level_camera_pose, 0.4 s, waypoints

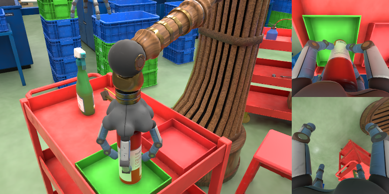R -311 261 1437, 0 100 0, 50 0 -87, 195, tips 0 -110 179, 109 0 179, 0 109 179, -109 0 179. L -41 467 496, 0 100 0, 8 0 100, 62, tips 0 38 178, 41 1 177, 0 -44 177, -40 0 177. Camera 1257, 0 49 87, 100 -1 0
R422565609500600500550500413195t500500500i500500500m500500500r500500500 L490617374500600500508500600062t500500500i500500500m500500500r500500500

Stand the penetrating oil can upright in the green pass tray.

L490615374500600499507501600079t500514501i512500501m500489501r488500501
